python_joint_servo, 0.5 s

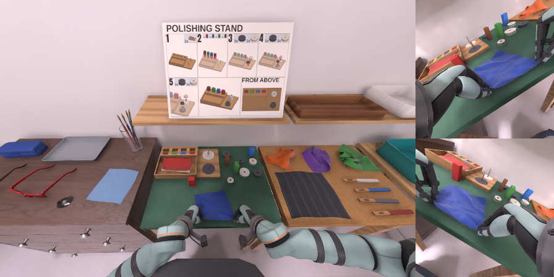R joints 28 55 -73 130 14 -70 122, 317 -112 21, 0 38 -93, 100 0 0, 0, tips 11 36 105, 15 44 106, 5 38 53. L joints 4 21 -49 123 14 -82 87, 316 26 20, 0 -34 -94, -100 0 0, 0, tips 13 -39 104, 13 -51 105, 6 -37 54. Torso joints 251. Base. Head 0 37. Camera 140 -1 641, 72 0 -69, 0 -100 0
right.servo_j([0.483, 0.964, -1.277, 2.270, 0.242, -1.223, 2.124])
right.gripper.move(0.000)
right.move_thumb(0.011, 0.036, 0.105)
right.move_index(0.015, 0.044, 0.106)
right.move_middle(0.005, 0.038, 0.053)
left.servo_j([0.069, 0.370, -0.851, 2.152, 0.248, -1.435, 1.518])
left.gripper.move(0.000)
left.move_thumb(0.013, -0.039, 0.104)
left.move_index(0.013, -0.051, 0.105)
left.move_middle(0.006, -0.037, 0.054)
torso.move(0.251)
base.move(0.000, 0.000, 0.000)
head.move(-0.002, 0.650)

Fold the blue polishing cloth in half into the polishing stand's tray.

right.servo_j([0.551, 0.991, -1.234, 2.323, 0.374, -1.275, 2.112])
right.move_thumb(0.014, 0.053, 0.099)
right.move_index(0.017, 0.027, 0.099)
left.servo_j([0.127, 0.338, -0.788, 2.160, 0.351, -1.517, 1.494])
left.move_thumb(0.013, -0.044, 0.102)
left.move_index(0.013, -0.046, 0.104)
